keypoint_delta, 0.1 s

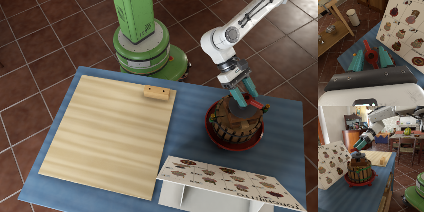R 262 749 421, 51 60 -62, -77 0 -64, 46. Base. Camera 1014, -5 88 47, 100 5 0

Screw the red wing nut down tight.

R501495500 B500500500
